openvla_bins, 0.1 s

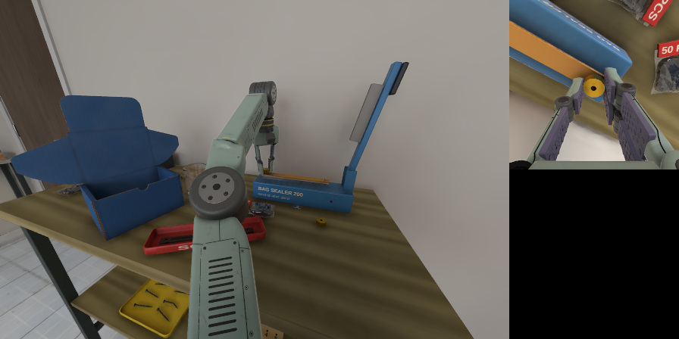R 40 -9 621, 6 90 42, -98 14 -16, 24. Base. Camera 1386, 0 -94 -35

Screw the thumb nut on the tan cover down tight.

128 128 128 129 140 134 84 128 128 128
